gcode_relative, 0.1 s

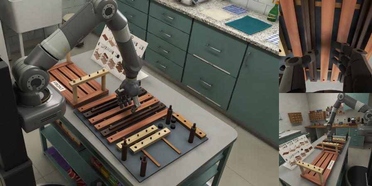R 569 -34 74, 0 -1 -100, 5 100 -1, 44, tips 0 -35 176, 30 32 178, 0 33 178, -30 33 178. Base. Camera -329 -988 1131, 57 57 -59, 74 -67 8

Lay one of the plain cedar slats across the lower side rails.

G91 G1 X-0.4 Y0.2 Z-6.0 A-0.2 B0.1 C0.0 S39.8
